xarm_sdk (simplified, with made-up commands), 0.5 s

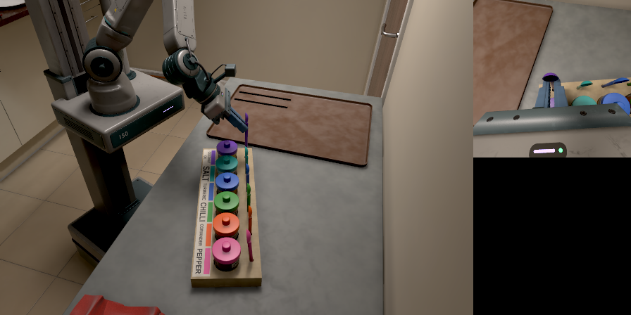R 561 48 140, 51 40 -76, 62 -79 0, 6. Base. Camera 1032 -591 679, -47 61 -63, 80 61 -1
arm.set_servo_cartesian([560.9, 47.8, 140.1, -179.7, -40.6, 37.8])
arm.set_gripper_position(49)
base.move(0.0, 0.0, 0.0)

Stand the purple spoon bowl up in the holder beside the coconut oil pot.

arm.set_servo_cartesian([558.8, 48.4, 117.3, -179.7, -40.7, 37.7])
arm.set_gripper_position(3)
